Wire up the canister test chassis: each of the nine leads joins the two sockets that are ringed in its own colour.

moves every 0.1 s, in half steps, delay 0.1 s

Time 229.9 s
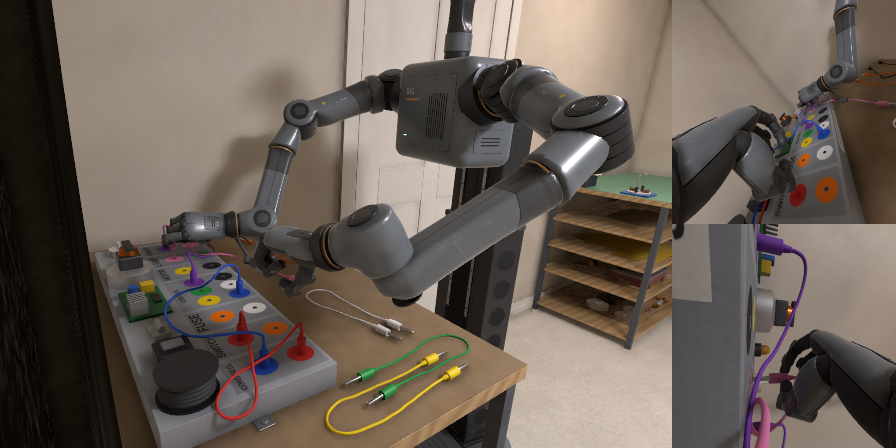C516 R399579480411536527458456420000t515535607i525557608m506545563r486543557e471511550 L475568402458587528571550451009t517472607i526436609m506456575r487460567e588507398

R493486484
R488488474
R482496472t504509496i499491495
R476500497t503507497i499493496
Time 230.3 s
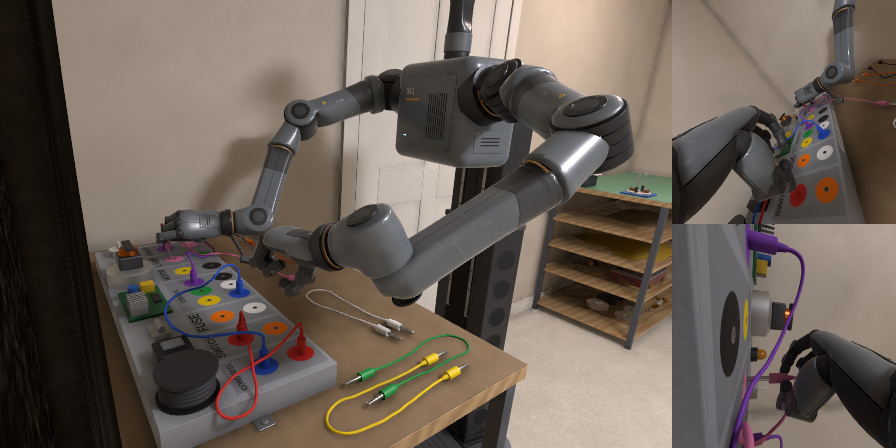C516 R397577476411536527458456420000t515535607i525557608m506545563r486543557e472511549 L475568402458587528571550451009t517472607i526436609m506456575r487460567e588507398

R475500529497500501500e492490514
R486500550
R501498552
R524498538
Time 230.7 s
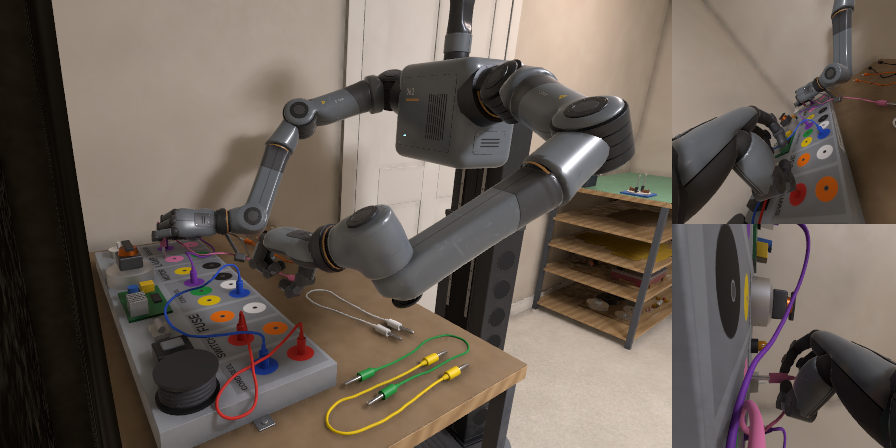C516 R393577482411536527459456421000t515535607i525557608m506545563r486543557e471510550 L475568402459587528571550451009t517472607i526436609m506456575r487460567e588507398

R539498521
R546500502t503508497i499492496
R543498484t503510495i499491494
R537500471t503507497i499493496e506502475
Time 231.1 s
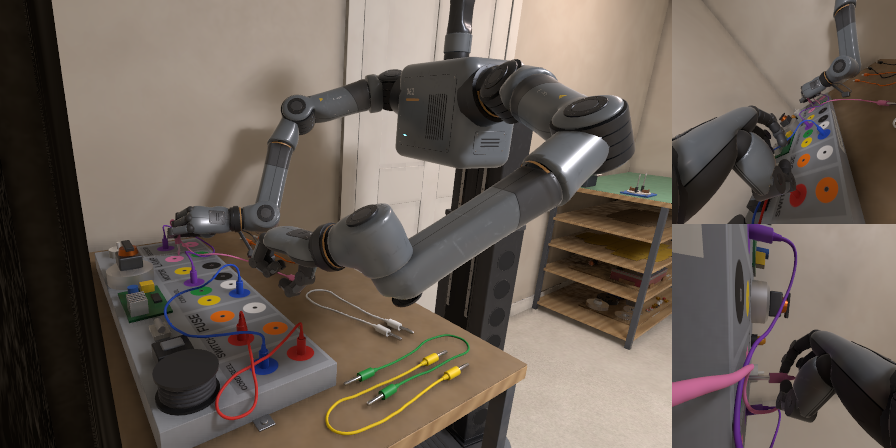C516 R401577486410536526459455421000t515535607i525557608m506545563r486543557e469507556 L475568402459586528571550451009t517472607i526436609m506456575r487460567e588507398

R523500463
R510500457
R495502462
R482498484
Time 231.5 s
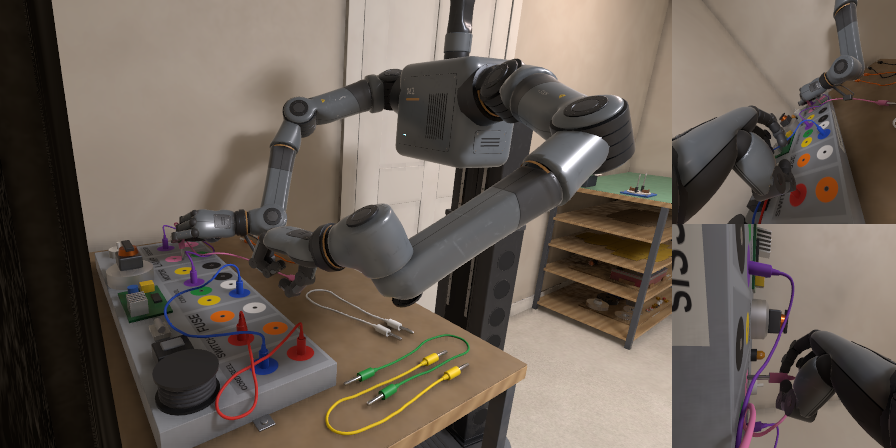C516 R405577477410536527459455421000t516535607i525557608m506545563r486543557e471509550 L475568402459587528571550451009t517472607i526436609m506456575r487460567e588507398

R472496511
R472494523
R477494521
R485496512
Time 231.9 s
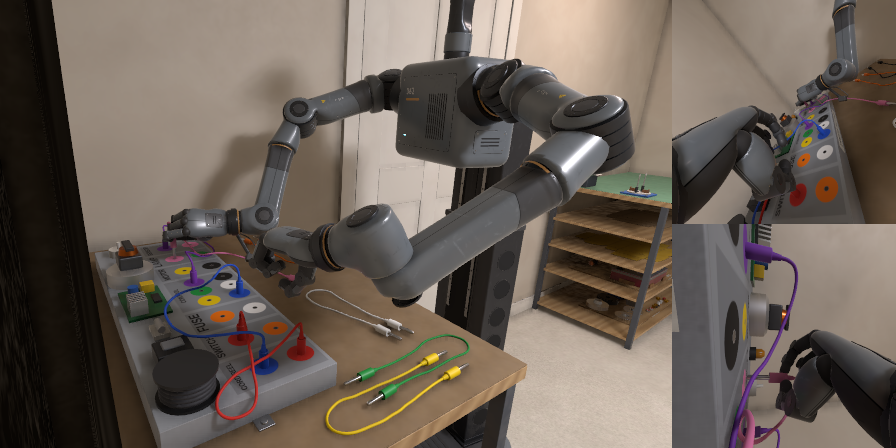C516 R400576479411536527458455421000t516535607i525557608m506545563r486543557e471509550 L475568402459587528571550451009t517472607i526436609m506456575r487460567e588507398

hold
hold
hold
hold
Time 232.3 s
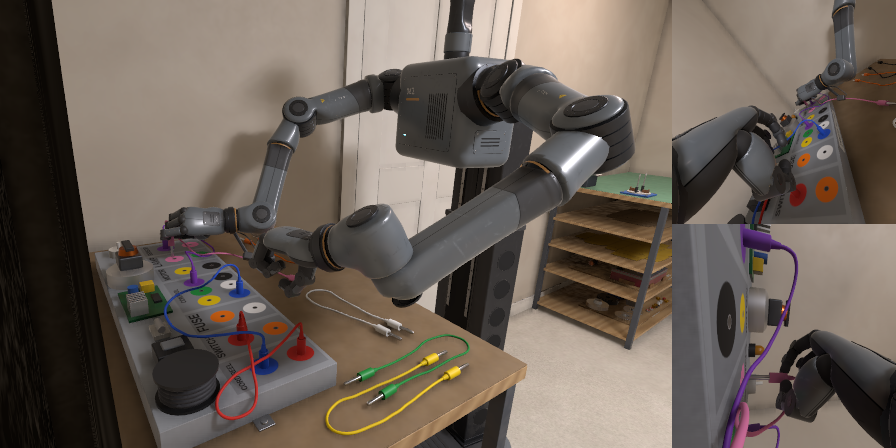C516 R399576480410536527459455421000t516535607i525557608m506545563r486543557e470509551 L475568401459587528571550451009t517472607i526436609m506456575r487460567e588507398

R502498504503500499500
R502498504
R501500503
R501506503
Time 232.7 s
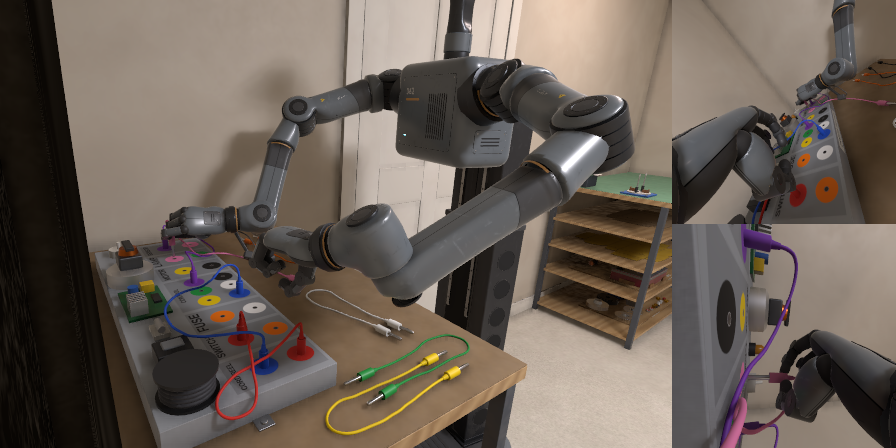C516 R399576480411536527458457420000t516535607i525557608m506545563r486543557e470508552 L475568402459587528571550451009t517472607i526436609m506456575r487460567e588507398

R501510503
R500512500
R500510500
R501510498
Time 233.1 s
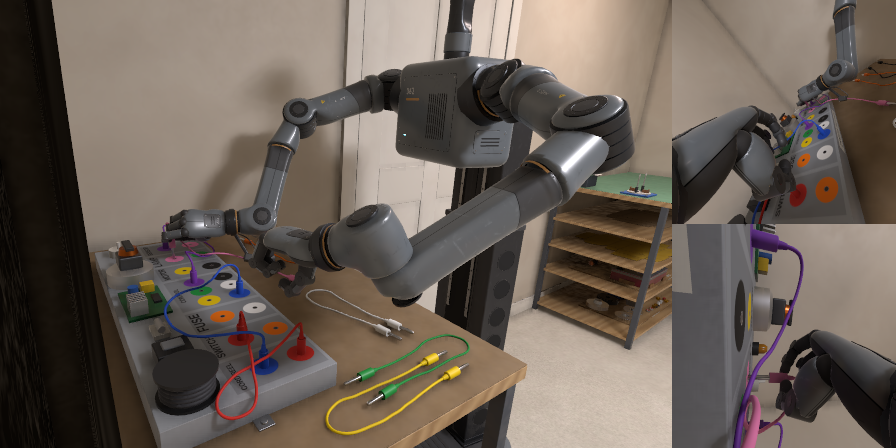C516 R399578481411536527458456420000t516535607i525557608m506545563r486543557e471510551 L475568402459587528571550451009t517472607i526436609m506456575r487460567e588507398

hold
hold
hold
R503502499
R507504497503500499500
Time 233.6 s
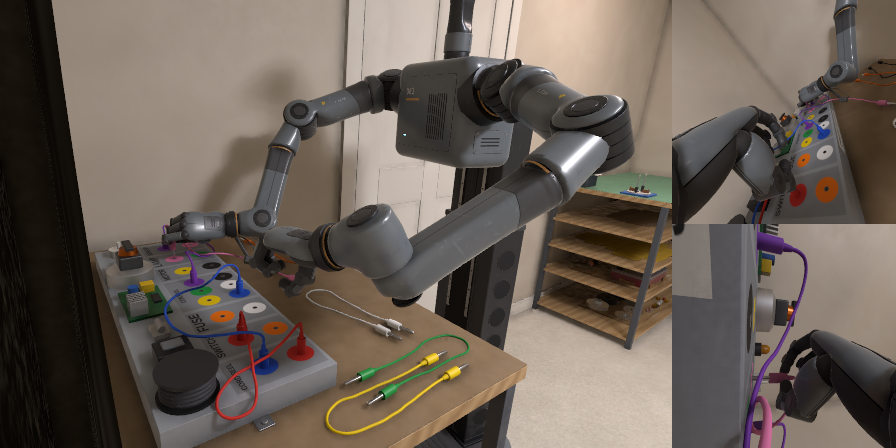C516 R399579480411536527458457420000t516535607i525557608m506545563r486543557e471511551 L475568402459587528571550451009t517472607i526436609m506456575r487460567e588507398

R505510496
R501512498499500497500
R500514500496502488500e499494502
R500514500490502478500t503509496i499491495e493484507
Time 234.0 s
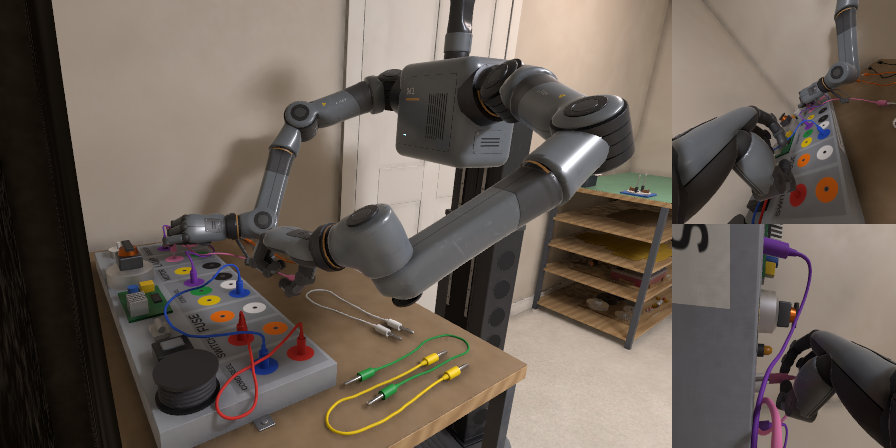C516 R400580480411536528458458420000t515535607i525557608m506545563r486543557e472512550 L475568402458587528571550451009t517472607i526436609m506456575r487460567e588507398

R499512502489502472500t504511495i499490494
R499510502489502472500t505512494i499488493
R500514500493502481500t505514493i499487492
R503524499t506516492i499485490
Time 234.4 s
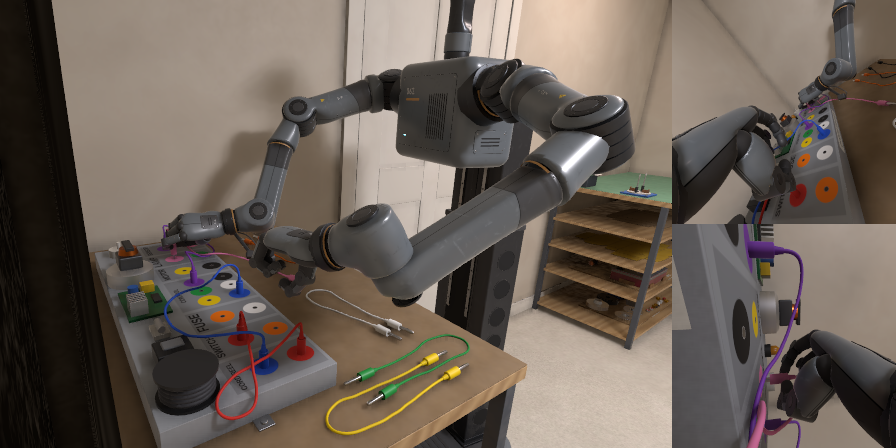C516 R399582480419552526450460424000t514536607i525557608m506545563r486543557e470508553 L475568402458587528571550451009t517472607i526436609m506456575r487460567e588507398

R504536498
R503546499t507516492i499484490
R504556500
R501556498
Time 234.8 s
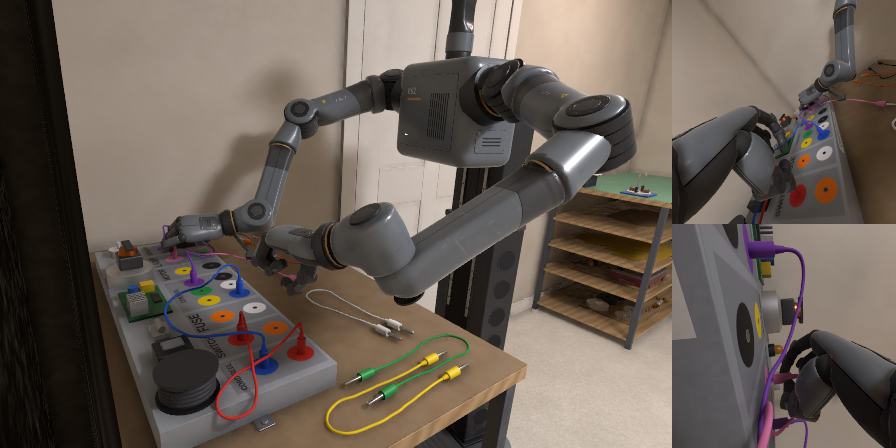C516 R400585480420555525448459425000t511538605i525557608m506545563r486544557e471511552 L476567402458586528571550451009t517472607i526436609m506456575r487460567e588507398

R503546499
R503542499
R503524499
R503508499e493486503
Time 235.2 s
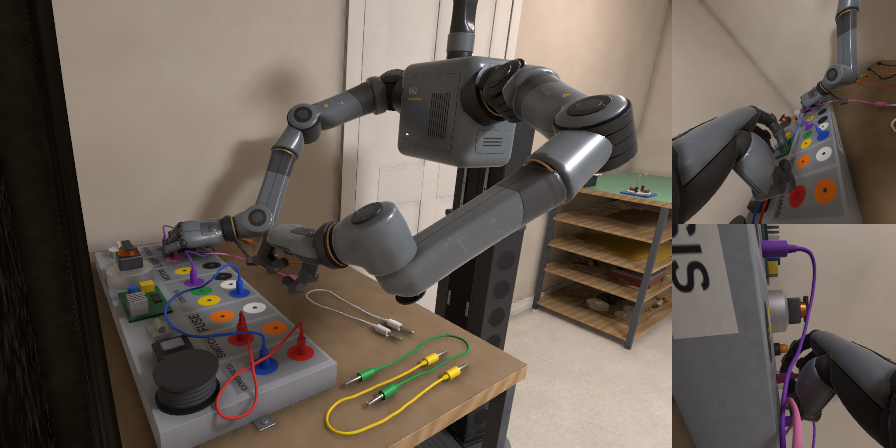C516 R400588480420554525448458425000t510539604i525557608m506545563r486544558e472514551 L476567402458586528571550450009t517472607i526436609m506456575r487460567e588507398

R501504498
hold
hold
R501506498
